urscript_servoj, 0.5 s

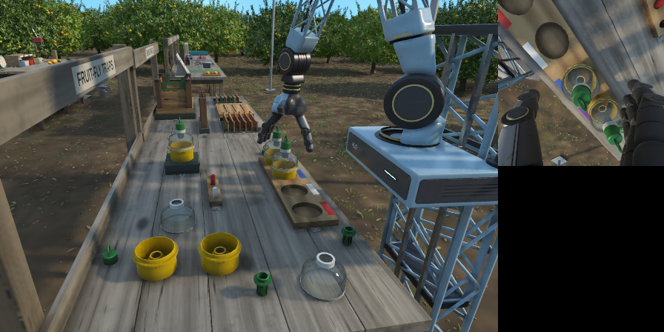R joints 35 15 -15 142 11 22 -25, 321 -298 155, 3 -2 -100, 82 -57 3, 152, tips 0 -89 177, 30 91 177, 0 91 178, -30 91 178. Torso joints 544. Base. Camera 570 778 518, -10 -92 -39, -99 10 1
servoj([0.6146, 0.2563, -0.2621, 2.4841, 0.1990, 0.3873, -0.4433])
rq_move(0)
set_thumb([0.000, -0.089, 0.177])
set_index([0.030, 0.091, 0.177])
set_middle([0.000, 0.091, 0.178])
set_ring([-0.030, 0.091, 0.178])
set_torso([0.544])
set_base([0.000, 0.000, 0.0000])

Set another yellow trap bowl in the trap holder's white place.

servoj([0.4877, 0.2255, -0.2638, 2.4856, 0.1599, 0.4128, -0.2970])
rq_move(28)
set_thumb([0.000, -0.079, 0.176])
set_index([0.030, 0.076, 0.178])
set_middle([0.000, 0.077, 0.179])
set_ring([-0.030, 0.077, 0.178])
